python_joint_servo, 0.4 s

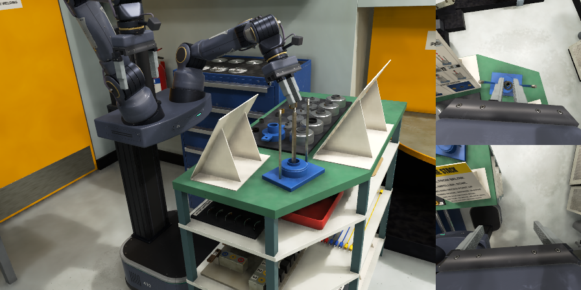R joints 11 -3 -5 90 -19 87 -16, 343 -402 1217, 0 0 -100, 0 -100 0, 110. L joints -14 74 63 45 -90 75 -143, 671 -120 1109, 48 -14 -87, -29 -96 0, 19. Torso joints 588. Base. Camera 1067 -1106 1453, -52 75 -42, 84 54 -7
right.servo_j([0.198, -0.055, -0.086, 1.578, -0.340, 1.520, -0.283])
right.gripper.move(0.110)
left.servo_j([-0.243, 1.298, 1.106, 0.780, -1.570, 1.312, -2.500])
left.gripper.move(0.019)
torso.move(0.588)
base.move(0.000, 0.000, 0.000)

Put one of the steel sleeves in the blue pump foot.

right.servo_j([0.198, -0.057, -0.085, 1.578, -0.340, 1.521, -0.282])
left.servo_j([-0.164, 1.372, 1.071, 0.903, -1.632, 1.208, -2.403])
left.gripper.move(0.000)
